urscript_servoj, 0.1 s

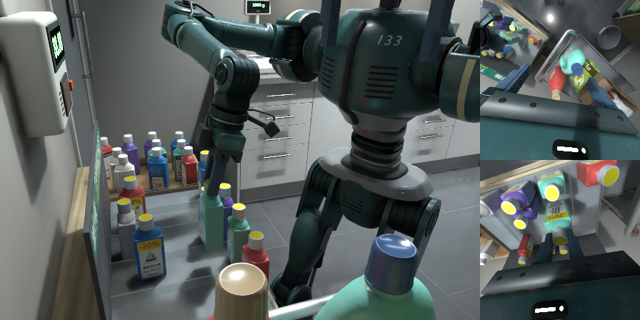R joints 103 23 -105 103 -94 81 -75, 466 -70 195, 22 -10 -97, 42 91 0, 26. L joints 149 31 -125 83 -43 99 -141, 438 199 479, 0 0 -100, 0 100 0, 110. Torso joints 468. Base. Camera 834 410 529, -61 -67 -42, -74 67 1
servoj([1.7970, 0.3979, -1.8372, 1.7984, -1.6476, 1.4112, -1.3112]) # right
rq_move(195) # right
servoj([2.5980, 0.5417, -2.1858, 1.4405, -0.7562, 1.7275, -2.4535]) # left
rq_move(0) # left
set_torso([0.468])
set_base([0.000, 0.000, 0.0000])

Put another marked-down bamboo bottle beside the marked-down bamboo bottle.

servoj([1.7249, 0.3678, -1.8818, 1.8075, -1.7303, 1.3593, -1.2487]) # right
rq_move(216) # right
servoj([2.5987, 0.5419, -2.1856, 1.4416, -0.7557, 1.7271, -2.4526]) # left
